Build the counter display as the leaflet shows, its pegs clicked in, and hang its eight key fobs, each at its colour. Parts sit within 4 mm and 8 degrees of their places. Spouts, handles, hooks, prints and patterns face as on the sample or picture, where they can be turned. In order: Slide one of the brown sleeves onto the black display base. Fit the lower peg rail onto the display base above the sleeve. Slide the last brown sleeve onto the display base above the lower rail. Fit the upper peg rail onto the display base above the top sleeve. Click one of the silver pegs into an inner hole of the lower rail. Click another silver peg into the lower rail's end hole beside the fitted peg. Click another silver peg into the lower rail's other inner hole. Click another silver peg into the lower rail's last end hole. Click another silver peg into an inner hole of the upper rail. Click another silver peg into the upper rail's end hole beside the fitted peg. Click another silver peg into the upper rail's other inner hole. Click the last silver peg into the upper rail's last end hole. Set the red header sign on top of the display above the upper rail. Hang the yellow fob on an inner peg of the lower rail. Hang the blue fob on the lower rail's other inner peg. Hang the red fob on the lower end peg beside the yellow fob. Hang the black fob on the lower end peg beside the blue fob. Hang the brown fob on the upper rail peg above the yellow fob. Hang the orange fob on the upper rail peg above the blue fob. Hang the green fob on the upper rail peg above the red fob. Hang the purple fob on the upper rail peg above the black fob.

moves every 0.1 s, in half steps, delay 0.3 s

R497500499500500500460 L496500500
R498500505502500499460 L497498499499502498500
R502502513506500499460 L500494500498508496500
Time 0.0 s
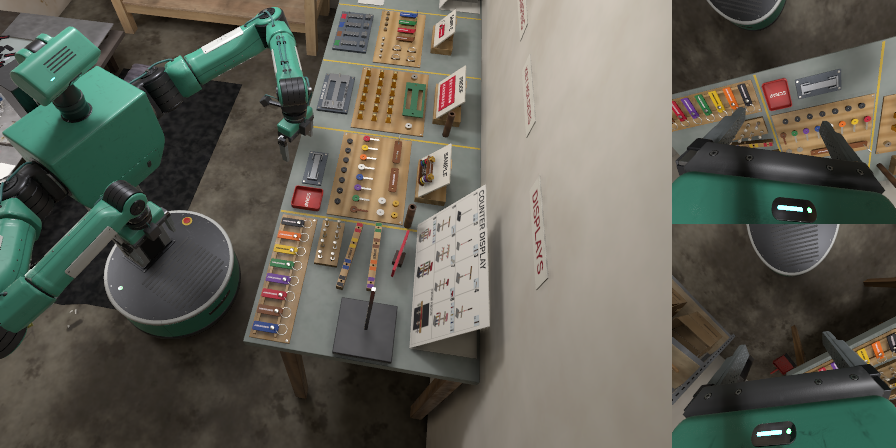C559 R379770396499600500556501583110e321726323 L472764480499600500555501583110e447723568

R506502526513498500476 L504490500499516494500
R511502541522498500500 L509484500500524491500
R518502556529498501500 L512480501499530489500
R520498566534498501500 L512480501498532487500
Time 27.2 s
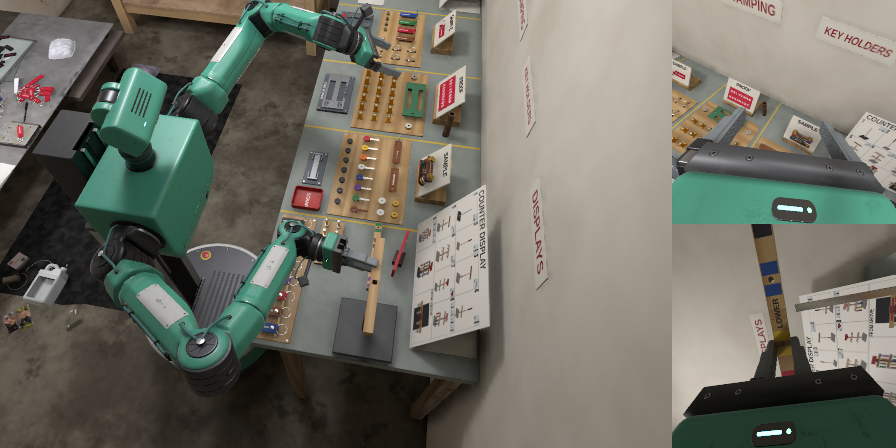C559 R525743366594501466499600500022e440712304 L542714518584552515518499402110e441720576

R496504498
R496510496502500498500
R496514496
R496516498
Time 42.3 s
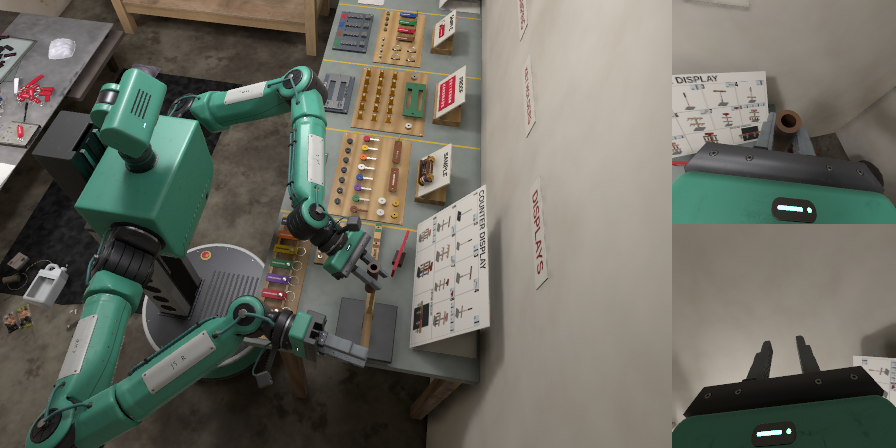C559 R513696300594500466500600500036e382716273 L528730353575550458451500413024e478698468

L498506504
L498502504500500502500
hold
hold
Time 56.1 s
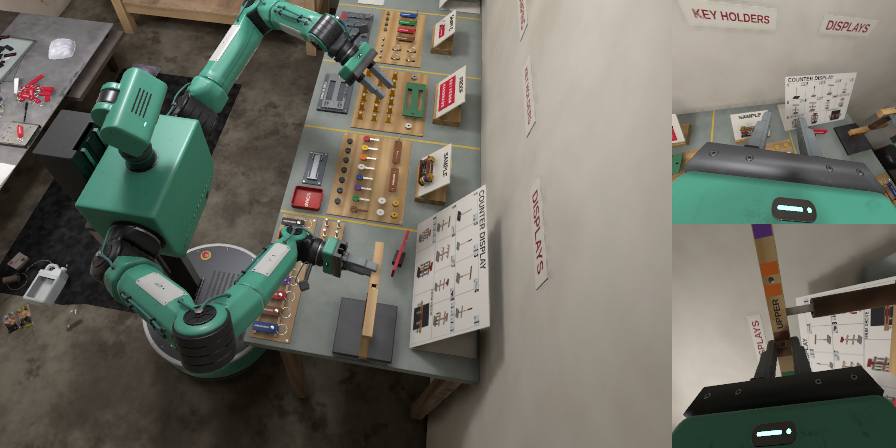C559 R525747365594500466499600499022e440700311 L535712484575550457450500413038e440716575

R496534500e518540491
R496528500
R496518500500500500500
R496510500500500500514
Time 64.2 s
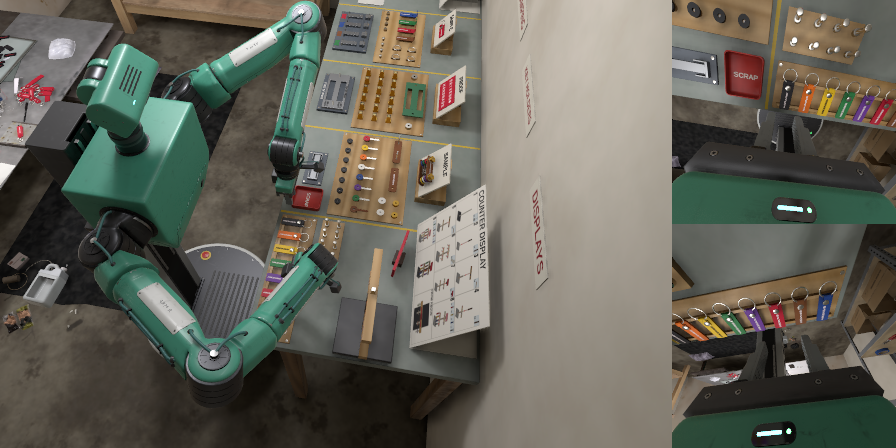C559 R463795377452587509482500402051e443714300 L467787448500600500484499401027e478697532

R498456500e502460502 L498456500e500460500
R496458500e502462502 L496458500e500462500
R496460502e502464502 L496460500e502464500
R498462500e504464502 L498462500e502464498
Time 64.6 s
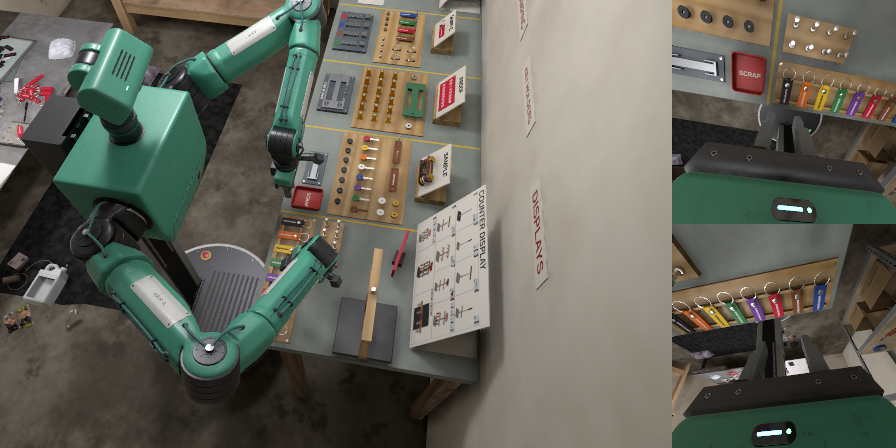C559 R463785377452587509482500402051e443705300 L467777448500600500484499401027e478688532

R500460500e504462502 L498460500e502464500
R498458500e502460502 L498456500e500462500
R498458500e502462502 L498458500e500462500
R498462500e504466502 L498464502e502466500
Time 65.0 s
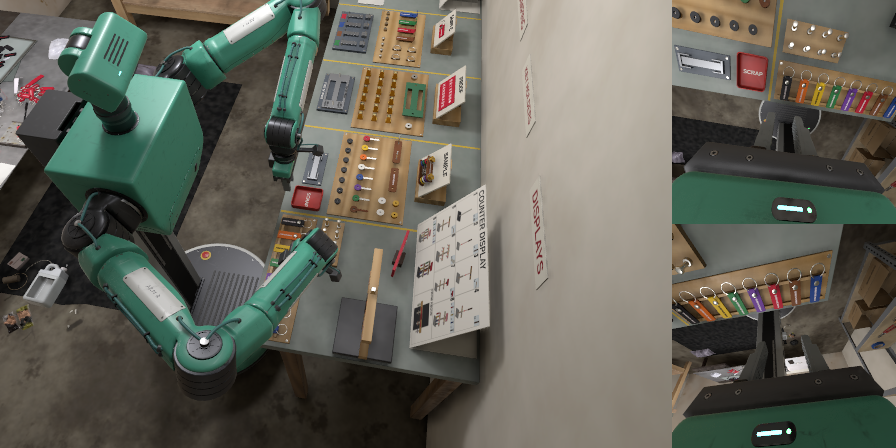C559 R463777377452587509482500402051e442696300 L466769447500600500483499401027e478679532

R498458502e504462502 L498460502e502462500
R498456502e502458502 L498454500e500458500
R496458500e502462502 L498458500e500460498
R496462500e502466502 L498462500e502466498
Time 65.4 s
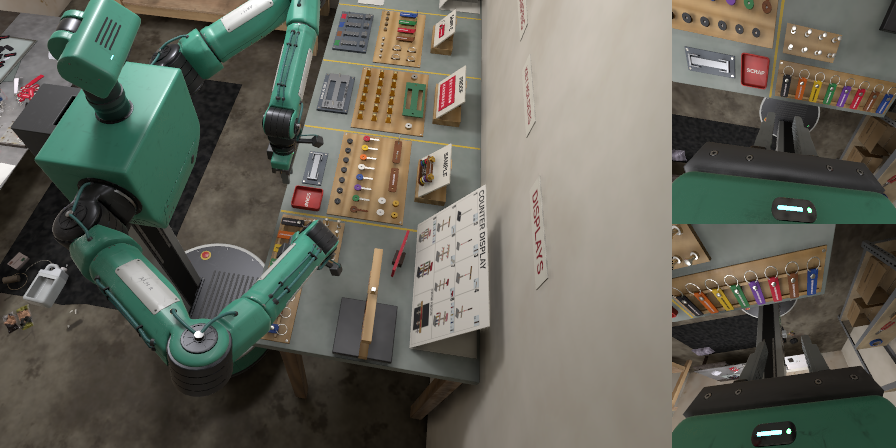C559 R463768377452587509482500402051e443688300 L466760448500600500484500401027e478670532

R498460500e502464502 L498460500e502464500
R498458500e502462502 L498458500e502462500
R498458500e504460502 L498458500e502462498
R498464500e504462504 L496464500e504464498
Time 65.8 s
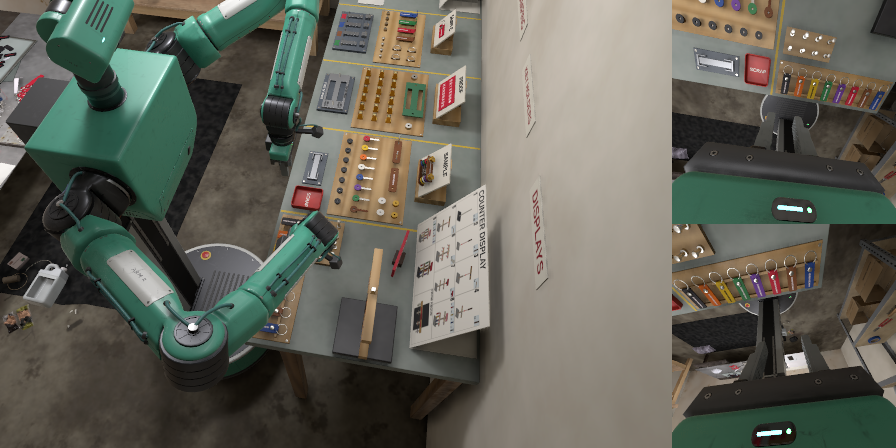C559 R463759377452587509482500402051e443679300 L467751448500600500483500401027e478661532

R498472500e506468504 L496472500e504468496
R498480500e504480504 L498482500e504480498
L498490500e502492500
L498496502
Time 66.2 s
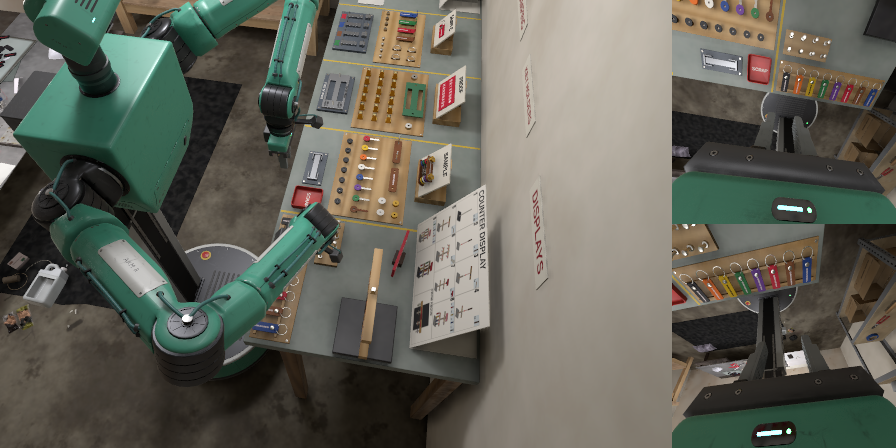C559 R463751377452587509482500402051e443669300 L466743447500600500483499401027e479652532

hold
hold
hold
hold
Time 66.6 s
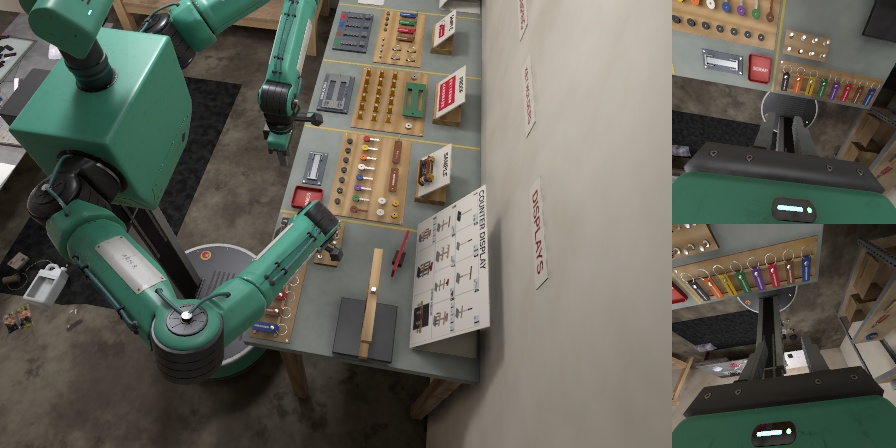C559 R463749377452587509482500402051e443667300 L467741448499600500484500401027e479649532

B504496500
B512487500
B522476501
R504502490 B530467501
B536462501
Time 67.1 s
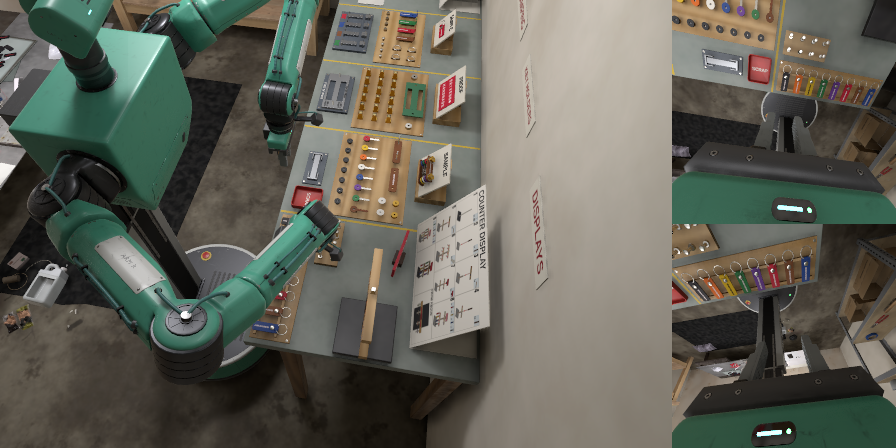C559 R464749376452587508482500402051e443667299 L467741447500600499483499401027e479649531

L500498492 B538460500
B536461500
B530467501
B522476501
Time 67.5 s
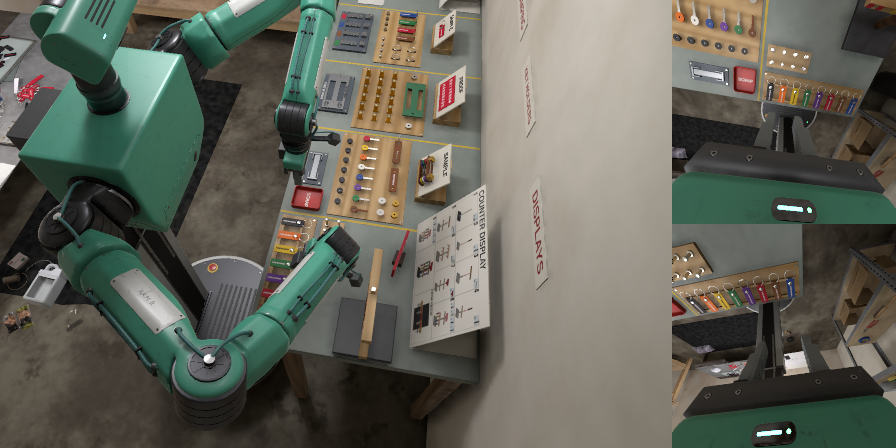C559 R476749358451587509482500402051e454667284 L479741429499600500484500401027e489649516

B513486500
hold
hold
hold
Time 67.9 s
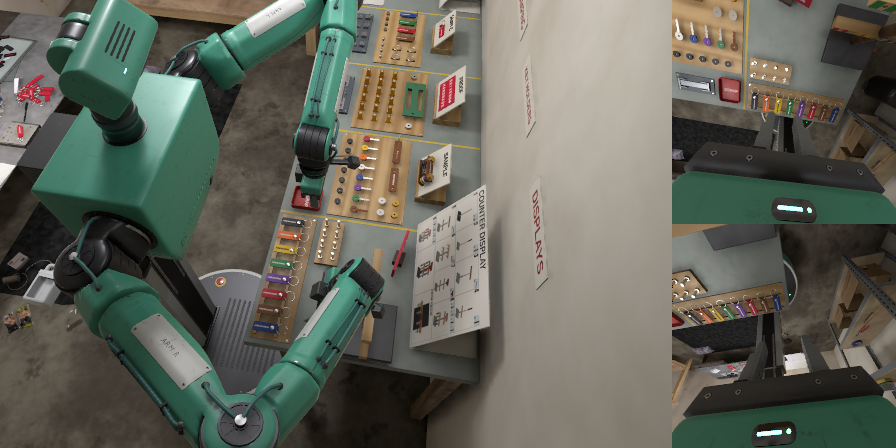C559 R486749343451587509483500402051e465666267 L488741413499600500484500401027e500649500

hold
hold
hold
hold
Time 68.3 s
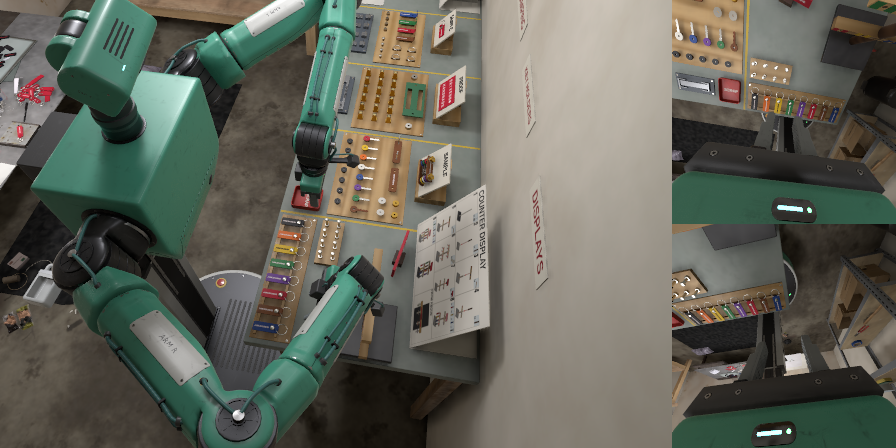C559 R485749344452587508483500402051e465666266 L488741415500600499484499401027e500649498

hold
hold
hold
R512480498 L498514500
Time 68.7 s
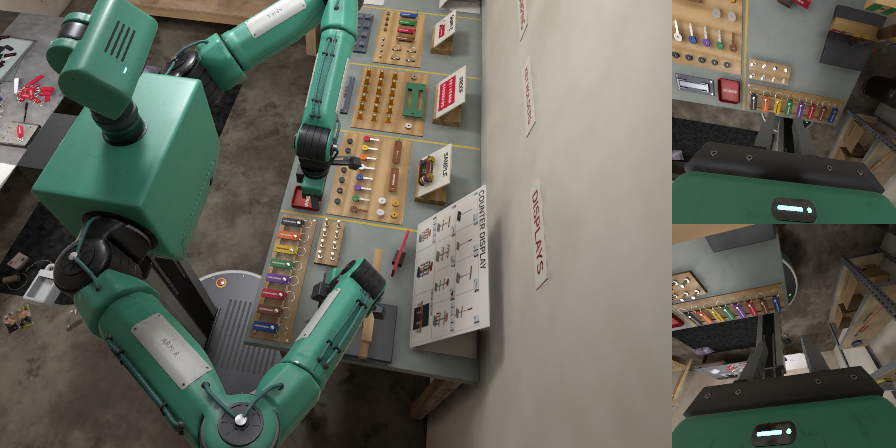C559 R486749343451587509483500402051e465667266 L489741413499600500484500401027e501649498

R530464493 L498534500
R560472490 L498560500
R584490487e527502529 L500582500
R594500485e535508539 L500598500
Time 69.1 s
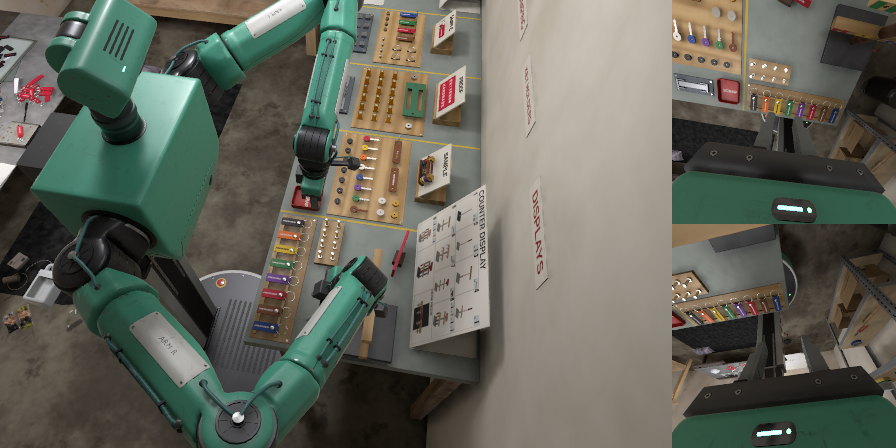C559 R488746343452587509483500402051e465666266 L488743414500600500484500401027e501650498

R596500485e535510541 L498602502
R592502485e537516545 L498602500
R586506485e537520547 L496600500e514594492
R574518488e533524545 L496602500e510600498
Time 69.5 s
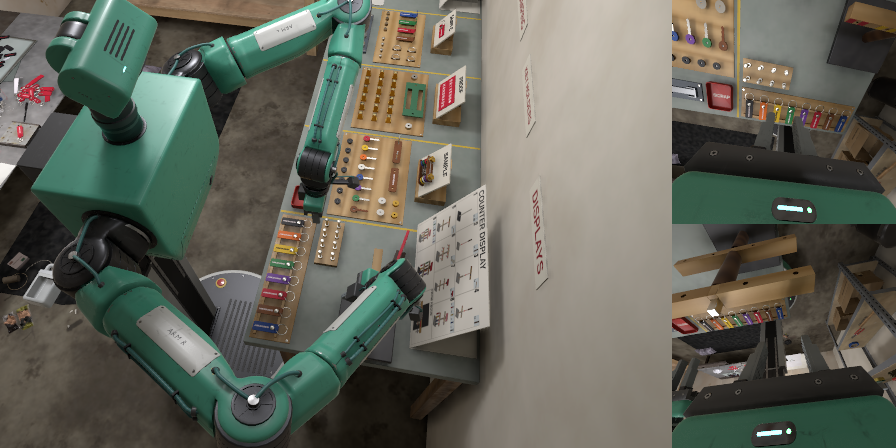C559 R507744340451587509483500402051e470666271 L489763414499600500484500401027e506661493

R560534490 L498602500e502600500
R542554493 L500598500e494600504
R524570495 L500590500
R510584498 L498566500
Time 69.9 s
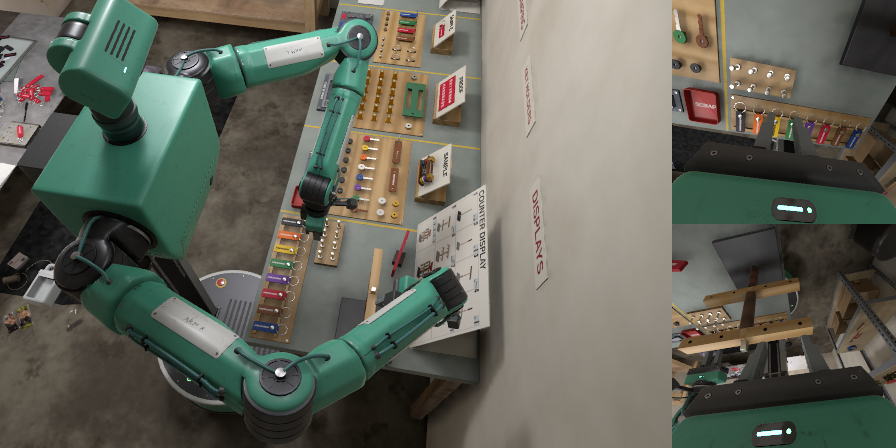C559 R525747336451587509483500402051e477669281 L489786414499600500484500401027e510680490

R500592498e513558522 L496540500
R494590500e511554522 L498518498
R492584500e509550522
R488574502500500498500
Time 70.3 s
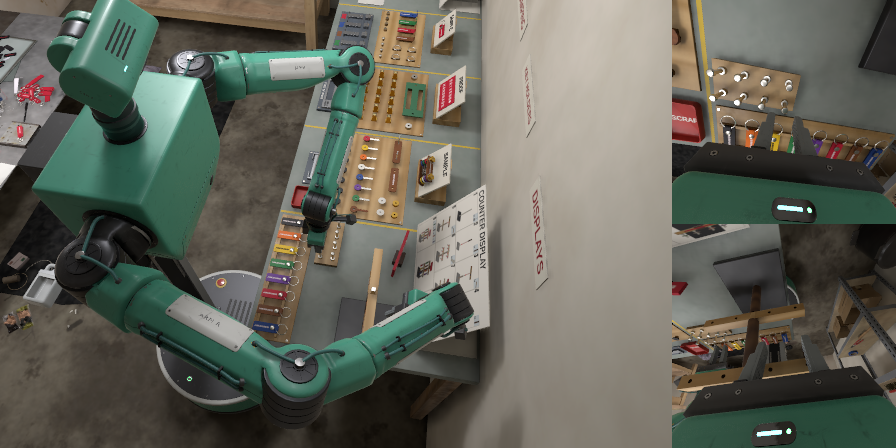C559 R530764336451587508483500402051e482680286 L489804414500600501484500401027e509698489

R484564504
R480550503
R480538503
R482526503
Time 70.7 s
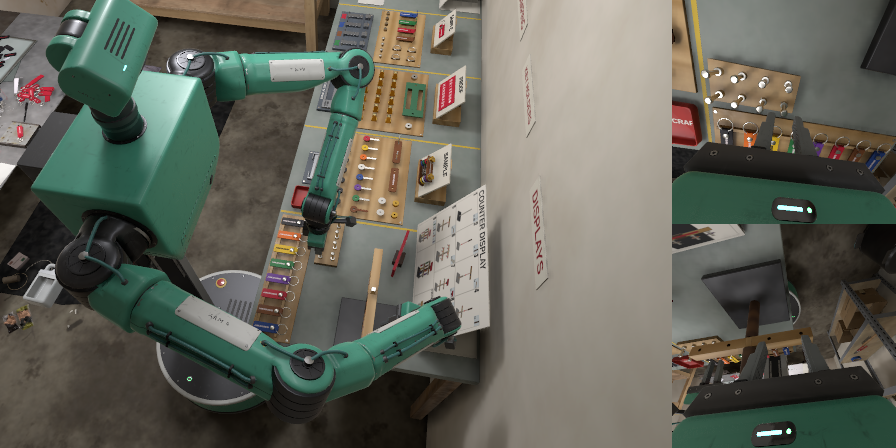C559 R529782336452587508483500401051e483690290 L489806414500600500484500401027e509699488

R488514502
R492504500e504502506
R496500500
hold
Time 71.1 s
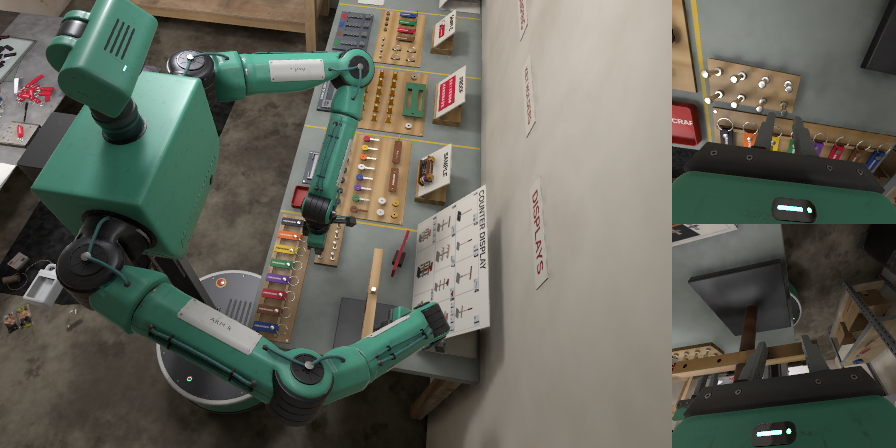C559 R525790336452587508483500401051e482696289 L489806414500600500484500401027e509699489

hold
L498508500500502500500
L498520500
L498536500e492536500
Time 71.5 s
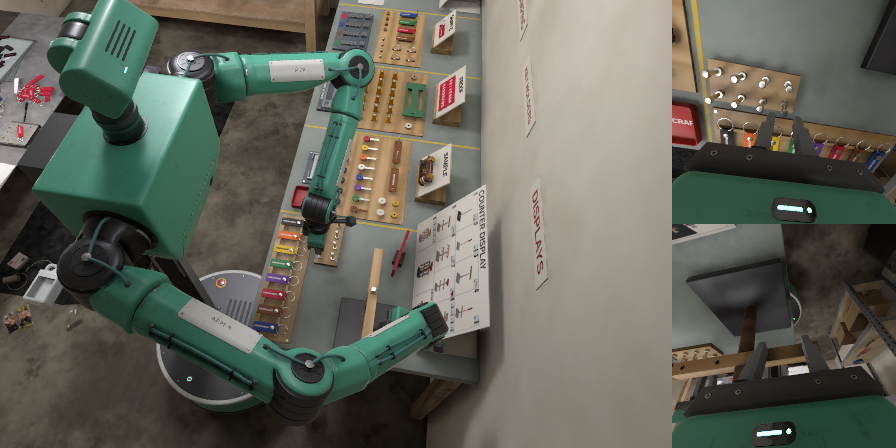C559 R525791336452587508483500401051e482695290 L489806414500600500484500401027e509700489

L498546500500500498500e484554506
L498542502e486544504
L498532502
L498520498
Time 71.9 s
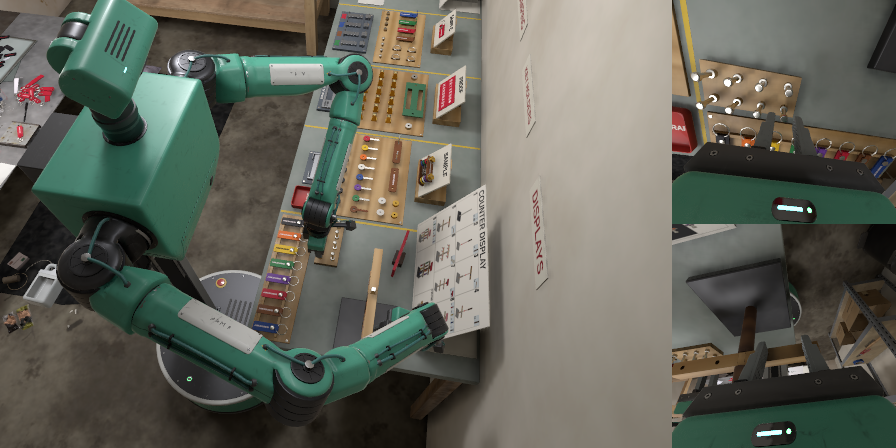C559 R525791336452587508483500401051e482695290 L489812414500600500483500401027e508704488

L498510498
L498504500
hold
hold
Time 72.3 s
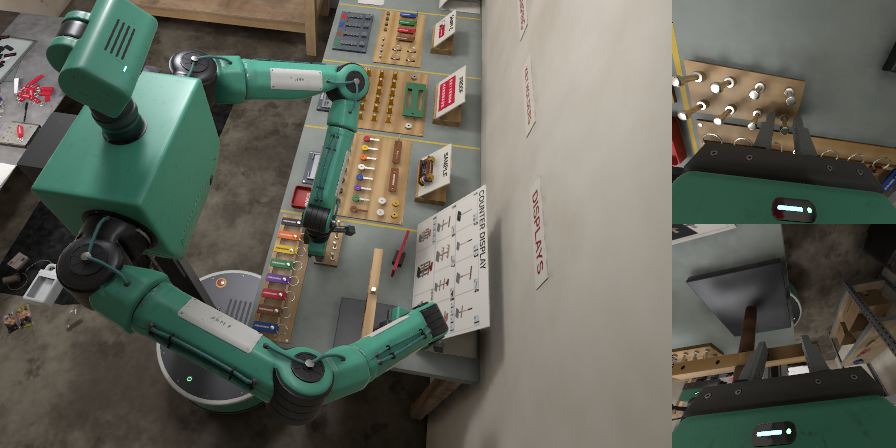C559 R525791336452587508483500401051e482695290 L489818414500600501483501401027e506711488

L498498500500500500474
hold
hold
hold
L498496500
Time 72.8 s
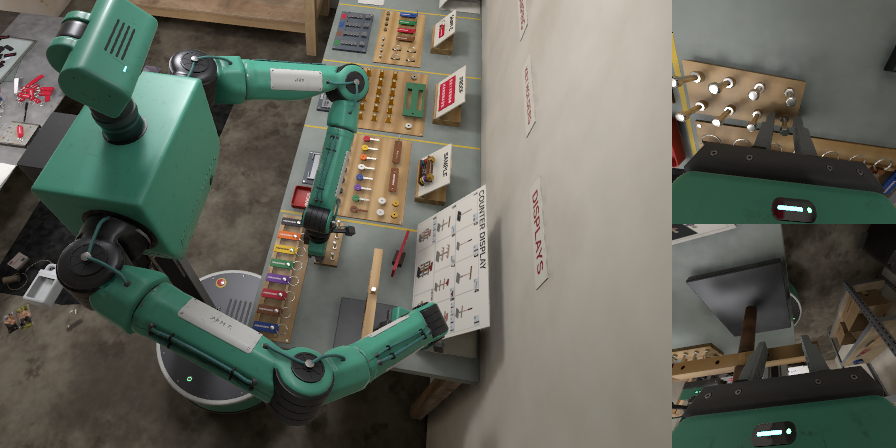C559 R525791337452587508483500401051e482695290 L489819415500600500483501401025e506711488

L498486500
L498474498500500498500
L502466486498500490500
L507464470495500480500
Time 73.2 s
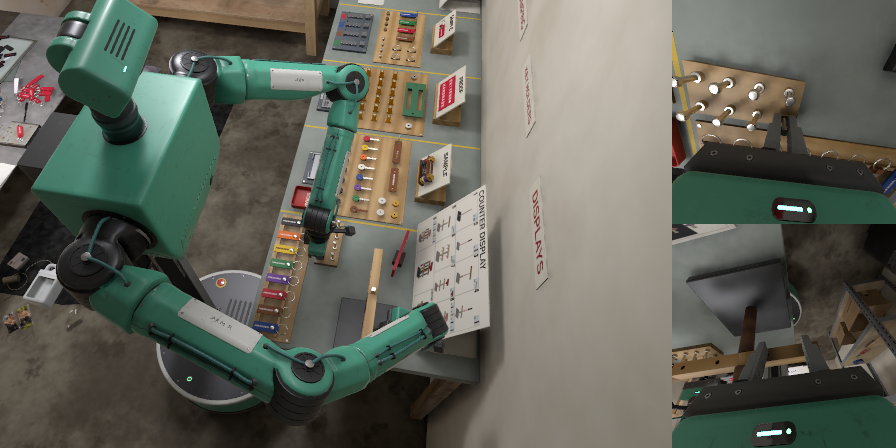C559 R525791336452587508483500401051e482695290 L489818414500600501483501401010e506711488

L511470458495500472500
L512480450495500466500
L512484446495500464500
L512482446493500462500
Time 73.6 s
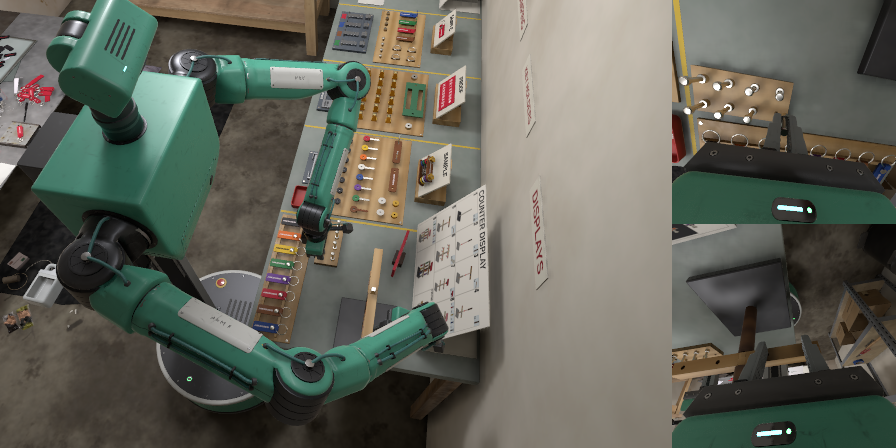C559 R525791337452587508483500401051e482695290 L491811410511599498483500401010e507709488

L512482448493500462500
L512482448493500462500
L512482448493500464500
L510482448495500464500
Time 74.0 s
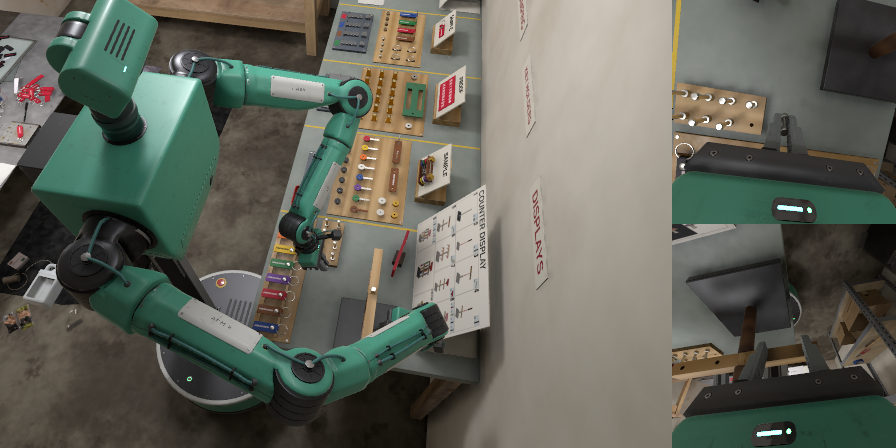C559 R525791336452587508483500401051e482695290 L494808398538593494483501401010e508714477

L510480448495500462500e498520428
L510480448493500462500
L512478448493500464500
L510478450495500464500
